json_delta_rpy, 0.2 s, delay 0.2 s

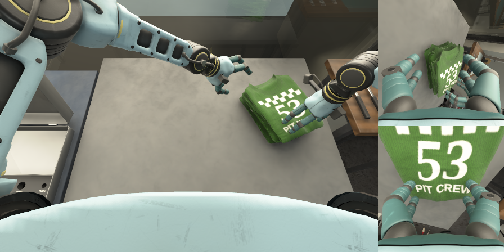R 390 -372 110, 0 0 -100, 40 -92 0, 93, tips 19 -55 132, 19 54 132, -19 55 132, -19 -56 132. L 530 -156 146, 29 -66 -69, 27 -64 72, 81, tips 19 49 131, 19 -48 132, -19 -48 131, -19 48 131. Base. Head 0 64. Camera 116 -2 632, 43 0 -90, 0 -100 0

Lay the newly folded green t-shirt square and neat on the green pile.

{"right": {"position": {"x": -0.1, "y": -0.5, "z": -2.1}, "rotation": {"roll": -0.2, "pitch": -0.2, "yaw": 0.0}, "grip": 0.88, "thumb": {"thumb_x": 0.0, "thumb_y": -2.0, "thumb_z": -0.9}, "index": {"index_x": 0.0, "index_y": 4.7, "index_z": -0.9}, "middle": {"middle_x": 0.0, "middle_y": 3.5, "middle_z": -1.0}, "ring": {"ring_x": 0.0, "ring_y": -3.8, "ring_z": -0.8}}, "left": {"grip": 0.73}}
